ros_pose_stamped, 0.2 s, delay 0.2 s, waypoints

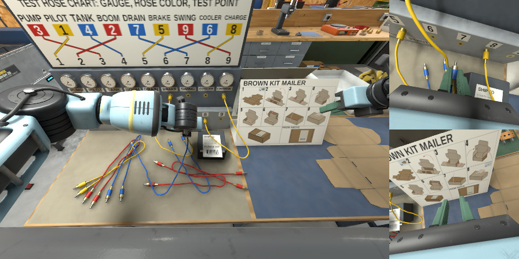R 501 -439 261, 57 0 -82, 0 -100 0, 26. L 561 31 104, 56 2 -83, 3 -100 -1, 14. Base. Head 0 47. Camera 145 0 547, 68 0 -73, 0 -100 0
right_pose: {position: {x: 0.5012, y: -0.4388, z: 0.2614}, orientation: {x: -0.954, y: -0.001, z: -0.301, w: 0.002}}
right_gripper: {position: 0.0265}
left_pose: {position: {x: 0.5614, y: 0.0313, z: 0.1044}, orientation: {x: -0.956, y: -0.012, z: -0.294, w: 0.008}}
left_gripper: {position: 0.0136}
base: {forward: 0.0000, left: 0.0000, turn_left: 0.000}
head: {pan: 0.001, tilt: 0.819}

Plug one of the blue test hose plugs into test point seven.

right_pose: {position: {x: 0.5011, y: -0.4388, z: 0.2618}, orientation: {x: -0.954, y: -0.001, z: -0.301, w: 0.002}}
left_pose: {position: {x: 0.6076, y: 0.0305, z: 0.0839}, orientation: {x: -0.955, y: -0.010, z: -0.296, w: 0.007}}
left_gripper: {position: 0.0000}
base: {forward: 0.0000, left: -0.0001, turn_left: 0.000}
head: {pan: -0.001, tilt: 0.805}
